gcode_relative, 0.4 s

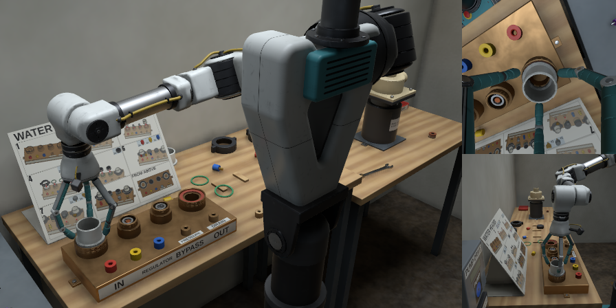R 456 215 110, 3 -1 -100, 86 51 2, 71, tips 0 -42 199, 36 21 199, -36 21 200. Base. Camera -439 560 787, 67 -58 -47, -65 -76 1

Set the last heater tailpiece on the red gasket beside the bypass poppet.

G91 G1 X0.5 Y0.0 Z11.4 A0.0 B0.0 C0.0 S71.8
M100 (middle) -0.9 0.1 0.0
